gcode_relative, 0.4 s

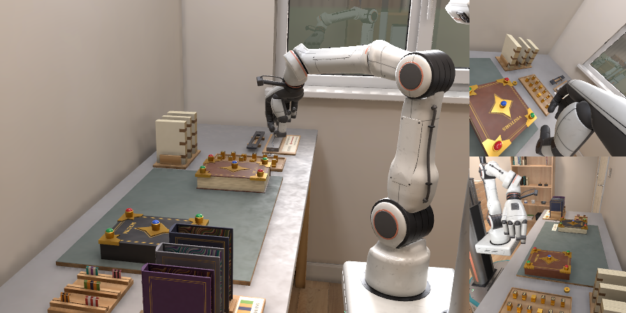R 400 -415 973, 3 -4 -100, 35 -94 5, 20, tips 24 38 155, 24 96 157, 9 61 105, -14 57 94, -30 55 84. Base. Camera 297 1259 1423, 13 -95 -30, -99 -14 1

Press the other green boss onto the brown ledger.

M2
